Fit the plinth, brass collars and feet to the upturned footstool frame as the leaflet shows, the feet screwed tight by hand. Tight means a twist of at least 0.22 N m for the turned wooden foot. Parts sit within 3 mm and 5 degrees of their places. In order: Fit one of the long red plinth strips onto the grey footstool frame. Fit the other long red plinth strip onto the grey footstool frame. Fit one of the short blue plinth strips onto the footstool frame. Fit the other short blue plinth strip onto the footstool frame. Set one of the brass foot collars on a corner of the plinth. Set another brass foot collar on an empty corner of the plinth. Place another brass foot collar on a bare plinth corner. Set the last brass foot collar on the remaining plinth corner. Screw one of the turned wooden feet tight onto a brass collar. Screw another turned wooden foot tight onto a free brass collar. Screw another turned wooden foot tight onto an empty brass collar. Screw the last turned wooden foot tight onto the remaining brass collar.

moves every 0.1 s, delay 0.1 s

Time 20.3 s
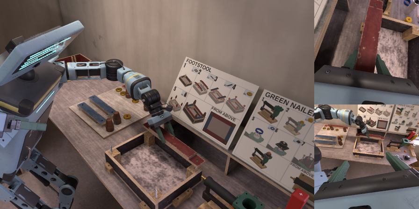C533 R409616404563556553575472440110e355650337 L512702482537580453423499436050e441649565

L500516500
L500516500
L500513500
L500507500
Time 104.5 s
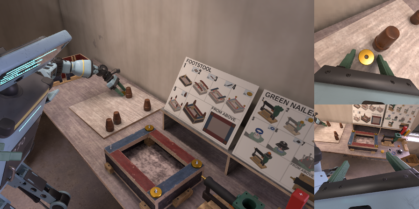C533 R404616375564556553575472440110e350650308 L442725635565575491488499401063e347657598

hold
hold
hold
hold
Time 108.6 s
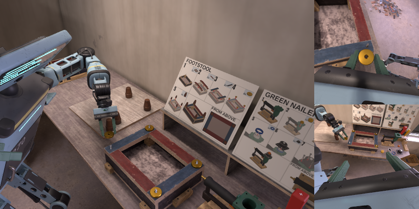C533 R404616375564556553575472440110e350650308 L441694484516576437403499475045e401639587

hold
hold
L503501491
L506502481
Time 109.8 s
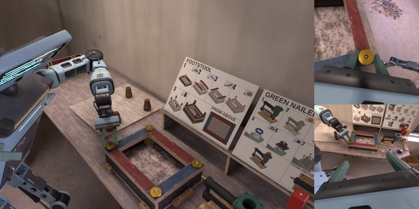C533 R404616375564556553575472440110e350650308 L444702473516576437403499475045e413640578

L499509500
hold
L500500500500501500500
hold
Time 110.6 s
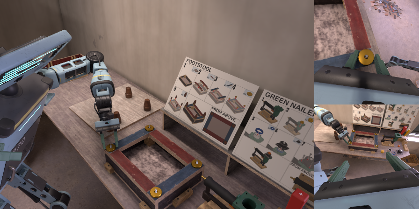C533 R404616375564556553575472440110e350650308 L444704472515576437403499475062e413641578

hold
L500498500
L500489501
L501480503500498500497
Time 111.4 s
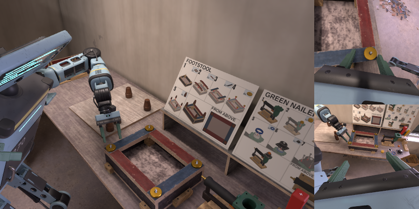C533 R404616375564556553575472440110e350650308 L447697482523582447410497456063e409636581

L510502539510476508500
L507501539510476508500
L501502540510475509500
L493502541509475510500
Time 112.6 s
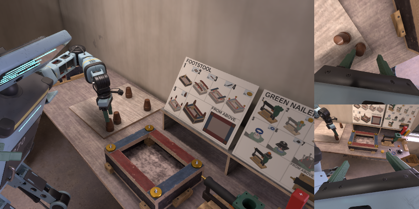C533 R404616375564556553575472440110e350650308 L432704532503600498498498400063e385638595

L497510508501495503500
hold
hold
hold
L500510502
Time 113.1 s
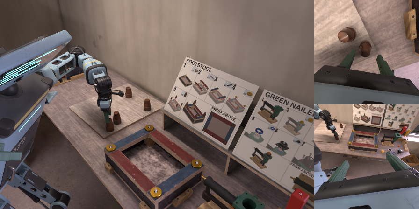C533 R404616375564556553575472440110e350650308 L431706534500600499503499400063e385639595

L500519503501500501500
L499524503
L500523502
L500523501
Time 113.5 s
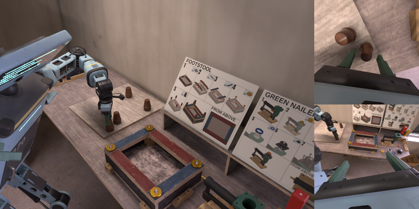C533 R404616375564556553575472440110e350650308 L431714535499600499503499400063e386641595

L500522500
L500521500
L500517500e507500497
L500510500
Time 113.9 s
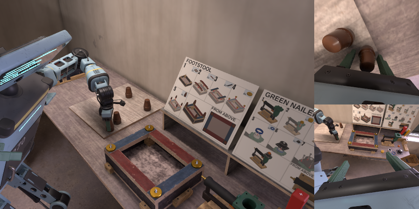C533 R404616375564556553575472440110e350650308 L431723535499600499503499400063e389642594

hold
hold
L500500500500500500474
hold
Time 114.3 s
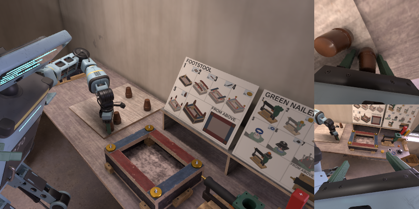C533 R404616375564556553575472440110e350650308 L431725535499600499503499400063e389642594

L500500500
hold
hold
hold
L503490499500497500500
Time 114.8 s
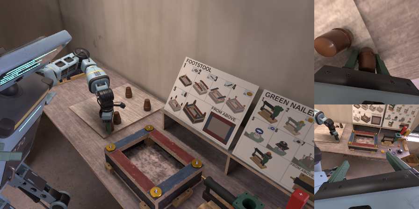C533 R404616375564556553575472440110e350650308 L431725535499600499503499400047e389642594

L506479497500494500500
L509469495500492500500
L510464494500491500500
L512460493500490500500
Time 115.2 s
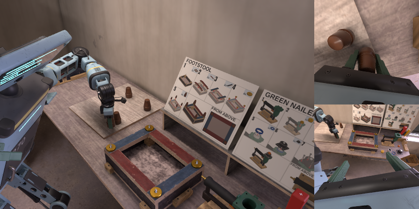C533 R404616375564556553575472440110e350650308 L434713533500600499514499401047e389640593

L513460493501488501500
L517463491500484501500
L522467488500480500500e519483489
L530473484500473500500e527481484
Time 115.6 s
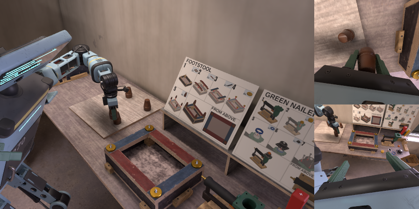C533 R404616375564556553575472440110e350650308 L441697530499600500536500407047e395634590

L537480480500467500500e534481477
L542490478500462500500
L544497477500460499500
L545499476500459499500
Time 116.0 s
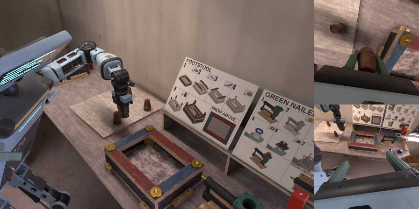C533 R404616375564556553575472440110e350650308 L459692520499600500579501439047e410628579

L545500476500458499500e534492465
L545500476500458499500
L545500477501459499500
L541501479500462499500
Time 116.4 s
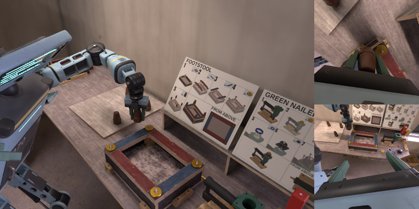C533 R404616375564556553575472440110e350650308 L478691510499600501600501497047e424625562

L536501482500467499500
L527502486500475499500
L519503490500482499500
L510502496500490499500
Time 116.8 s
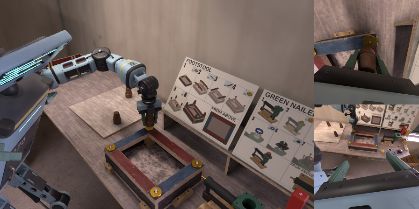C533 R404616375564556553575472440110e350650308 L490692503499600501593500536047e432627550

L503501499500497500500
hold
hold
L496503509
L493506518
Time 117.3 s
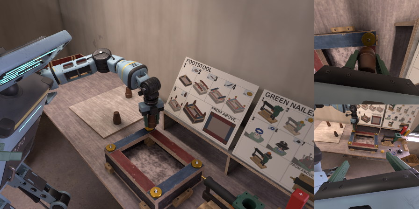C533 R404616375564556553575472440110e350650308 L491693503499600501592500538047e431627551

L492507520
L493508516500500501500
L496510510e496501507
L499511504
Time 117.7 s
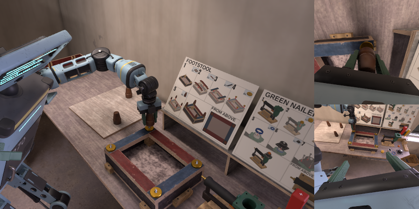C533 R404616375564556553575472440110e350650308 L488696510499600501592501538047e429628556

L500511500
L500512500
L500508500
hold
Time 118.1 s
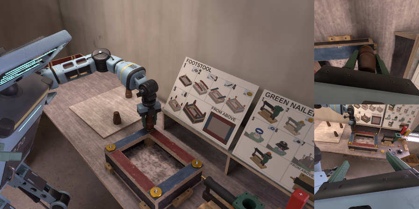C533 R404616375564556553575472440110e350650308 L488700511498600501592501538047e429630556

hold
L500504500500523500500
L500504500500545500500
L500504500500554500500
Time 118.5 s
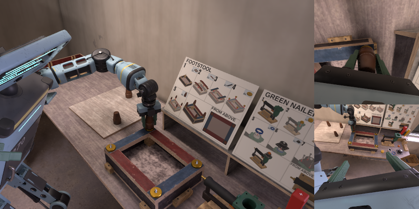C533 R404616375564556553575472440110e350650308 L488700511499600501599501517047e429630557

L500504500500554501500
L500504500500555501500e500504501
L500504500500555501500e500501500
L500504500500555501500
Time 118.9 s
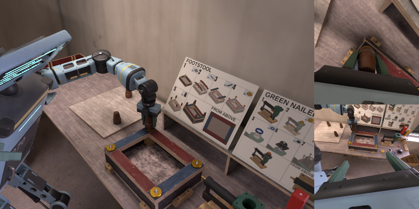C533 R404616375564556553575472440110e350650308 L488700511499600501581501441047e429632557

L500504500500555501500
L500504500500555501500
L500504501501555502500
L500504501501554501500
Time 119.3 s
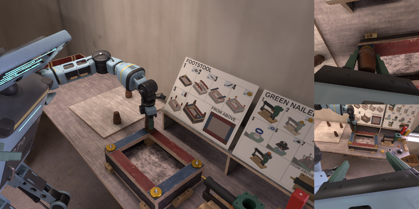C533 R404616375564556553575472440110e350650308 L488700511500600500513500401047e429633558

L500504501501554501500
L500504501501555501500e501503499
L500504501501555501500e500500499
L500504501501555501500
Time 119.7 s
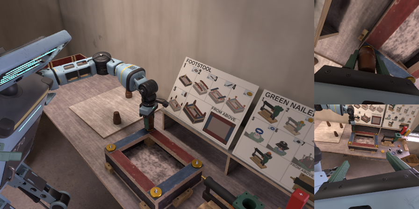C533 R404616375564556553575472440110e350650308 L488700510499600500438499422047e429634558

L500504501500555501500
L500504501500555501500
L500504501501555501500
L500504501500555501500
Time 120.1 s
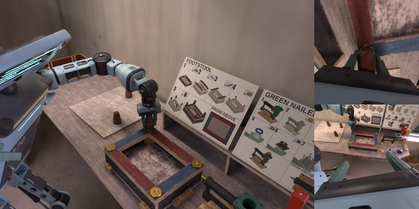C533 R404616375564556553575472440110e350650308 L488700510499600500400499491047e429636558

L500504501500555501500e500501500
L500504501500555501500
L500504501500555501500
L500504501501555501500
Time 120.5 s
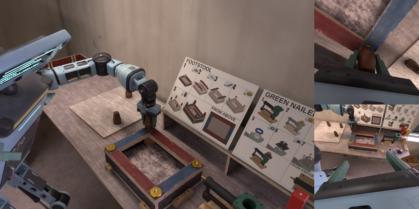C533 R404616375564556553575472440110e350650308 L488700510499600500424499566047e429636558

L500504501501554501500
L500504501501554501500
L500504501501555501500e501501499
L500504501501555501500e502501498
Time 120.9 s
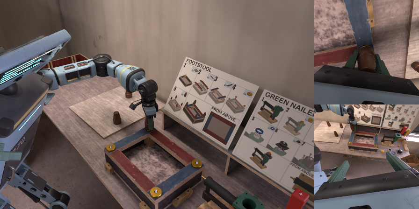C533 R404616375564556553575472440110e350650308 L488700511499600500494500600047e429637559

L500504501501551501500e502503498
L500504501501533501500e501502499
hold
hold
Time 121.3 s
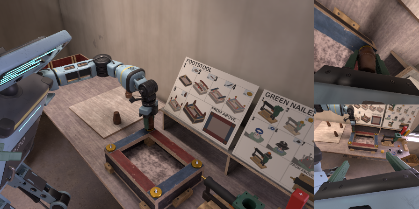C533 R404616375564556553575472440110e350650308 L488700511499600500551501586047e429638559

hold
L500504500501499501510
L500504500500494501509
L500504501500475500500
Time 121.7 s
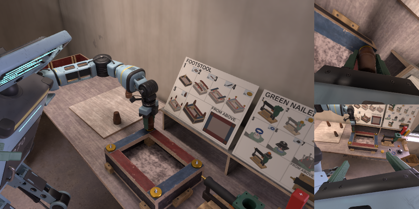C533 R404616375564556553575472440110e350650308 L488701511498600500548501588057e429638558

L500500501501455500500
L499499500501446500500
L500500499500444500500e500496499
L500501500500444499500
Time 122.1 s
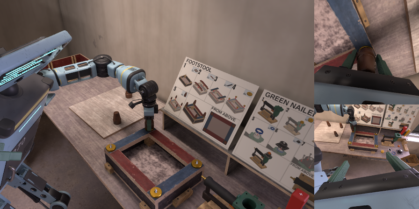C533 R404616375564556553575472440110e350650308 L488701511498600500477499597056e429638558

L501500500500444499500
L500501500500444500500
L500499500500444500500e501497499
L499500500500444500500
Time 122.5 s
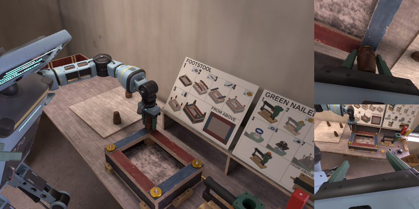C533 R404616375564556553575472440110e350650308 L488701511498600500412499548056e429637558

L500500500500444500500
L501499500500444500500e500497499
L500500500500444500500
L500500500500444500500
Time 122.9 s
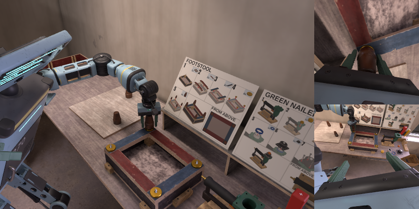C533 R404616375564556553575472440110e350650308 L488701511498600500406498467056e429636558

L499501500500444500500e501497499
L500500500501444500500
L500500500501444500500
L500500500500444500500e500495499
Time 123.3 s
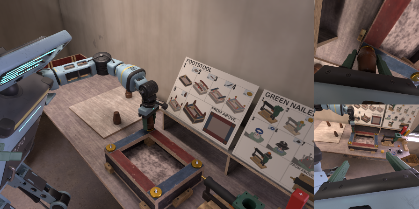C533 R404616375564556553575472440110e350650308 L488701511498600500461499408056e429635558

L500500500500444499500
L501499500500444499500
L500501500500444500500
L500500500500444500500
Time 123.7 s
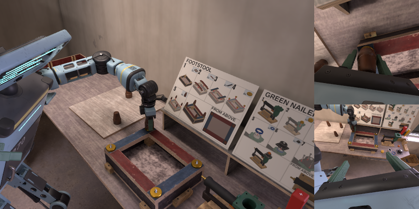C533 R404616375564556553575472440110e350650308 L488701511499600500542500409056e429633558

L500500500500444500500e501495498
L500500500500444500500
L500500500500444500500
L500499500500444500500
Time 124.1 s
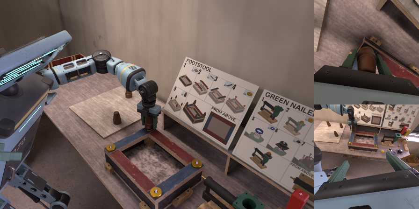C533 R404616375564556553575472440110e350650308 L488701511499600500595501470056e429632557

L500500500500448500500e501494497
L500500500500467500500
L500500500500488500500
hold
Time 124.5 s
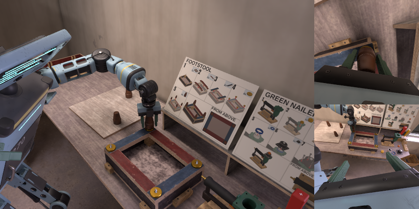C533 R404616375564556553575472440110e350650308 L488701511499600500598501520056e429630557

hold
L500499500500502500482
L500500500500507500500
L500500500500525500500
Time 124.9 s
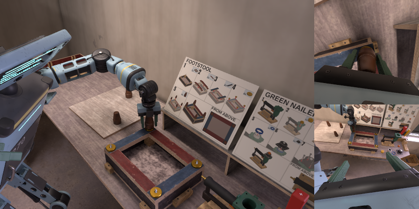C533 R404616375564556553575472440110e350650308 L488701511499600500599501515048e429630557

L500500500500545501500
L500501500500554501500
L500501500500556500500
L500501500500556500500
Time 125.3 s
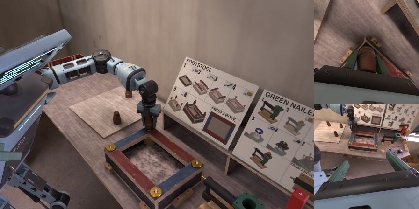C533 R404616375564556553575472440110e350650308 L488701511499600500584501445047e429632557

L499501500500556501500
L499501500500556500500e500502501
L499501500500556500500
L499501500500556501500
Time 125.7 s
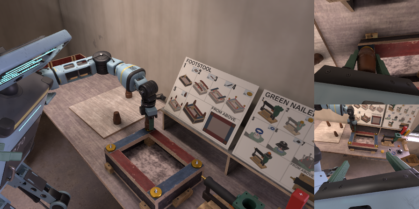C533 R404617375564556553575472440110e350650308 L488701511499600500516500401047e429634558

L499501501500556501500
L499501501500556500500e501502500
L499501501500556500500
L499501501500556501500
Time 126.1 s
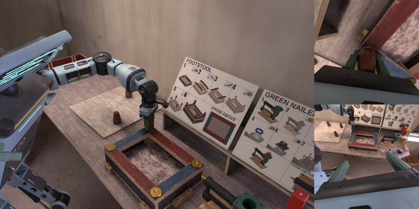C533 R404616375564556553575472440110e350650308 L488701510499600500438499422047e429635558

L499501501500556501500
L499501501500556501500e500502500
L499501501500556501500
L499501501500556501500
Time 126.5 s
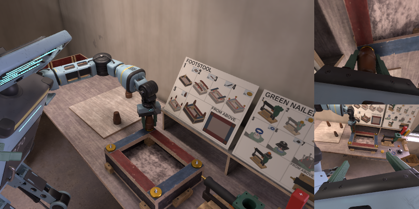C533 R404616375564556553575472440110e350650308 L488701510499600500400499494047e429636558

L499501501500556501500
L500501501500556501500e499499500
L500501501500556501500
L500501501500556501500
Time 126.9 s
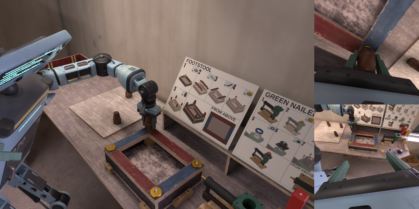C533 R404616375564556553575472440110e350650308 L488701510499600500428499570047e429637558

L500501501500556501500
L500501501500556501500
L500501501500556501500
L500501501500556500500e500499500
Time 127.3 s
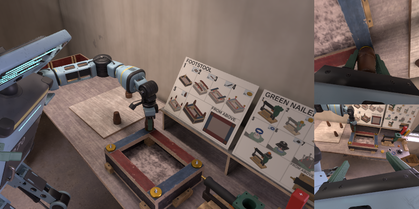C533 R404616375564556553575472440110e350650308 L488701511498600500503500600047e429638558

L500501501500553500500
L500501501500534500500
hold
hold
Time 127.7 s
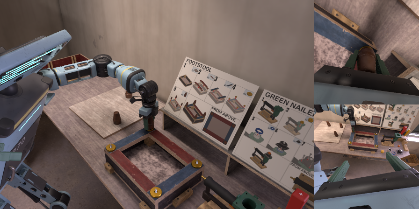C533 R404616375564556553575472440110e350650308 L488701511499600500551501586047e429638558

hold
L500501500500498500510
L500501500500493500509
L500501500500475500500
L500500500500456500500
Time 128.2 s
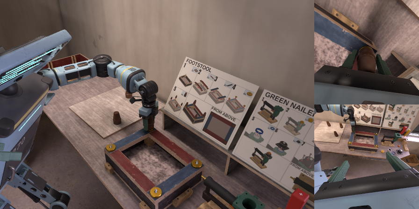C533 R404616375564556553575472440110e350650308 L488702511498600500544501590056e429638558

L500499500500446500500
L500499500500444500500e500496500
L500500500500444500500
L500500499501444500500
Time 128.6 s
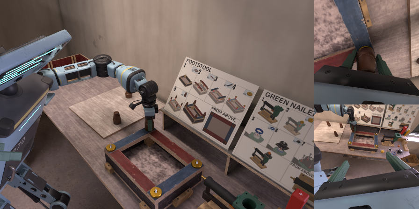C533 R404616375564556553575472440110e350650308 L488702511498600500467500594056e429637558

L500500499500444500500
L500500500500444500500e500497500
L500500500500444500500
L500499500501444500500
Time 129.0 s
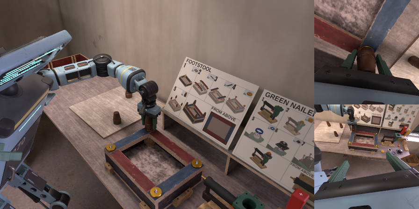C533 R404616375564556553575472440110e350650308 L488702511498600500408498539056e429637558

L500499500500444500500
L501500500500444499500e500494499
L500500500500444499500
L500500499500444500500
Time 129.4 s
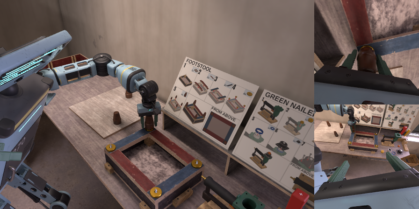C533 R404616375564556553575472440110e350650308 L488702511498600500405498467056e429636558

L500502500500444501500
L500500500500444500500
L500499500501444500500
L500500500501444500500e500495499
